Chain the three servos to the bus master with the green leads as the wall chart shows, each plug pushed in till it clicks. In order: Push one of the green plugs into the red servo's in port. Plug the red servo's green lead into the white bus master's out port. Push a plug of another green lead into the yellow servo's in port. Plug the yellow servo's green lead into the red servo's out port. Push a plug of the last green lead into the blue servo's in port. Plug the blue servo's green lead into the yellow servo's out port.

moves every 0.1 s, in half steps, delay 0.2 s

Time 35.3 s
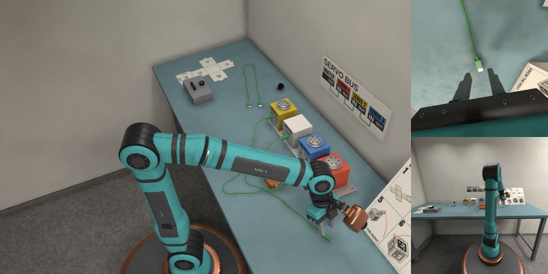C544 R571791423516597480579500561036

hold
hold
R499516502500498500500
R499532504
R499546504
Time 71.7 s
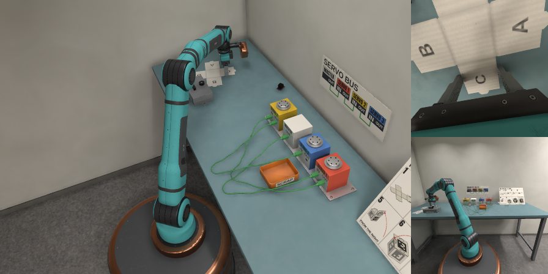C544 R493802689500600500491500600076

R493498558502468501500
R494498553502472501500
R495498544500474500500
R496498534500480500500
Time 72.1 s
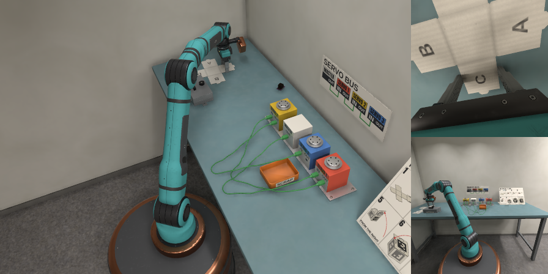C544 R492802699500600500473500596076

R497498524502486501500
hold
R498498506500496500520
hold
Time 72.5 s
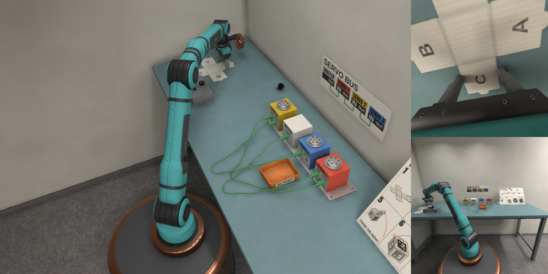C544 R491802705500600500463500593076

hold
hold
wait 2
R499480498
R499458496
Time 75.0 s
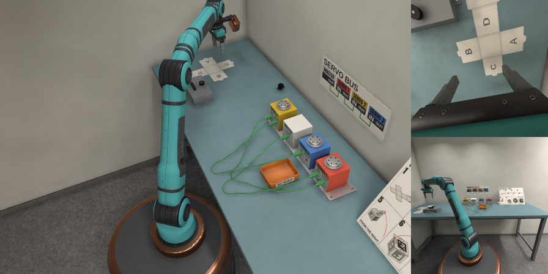C544 R486767690500600500462500592096

done
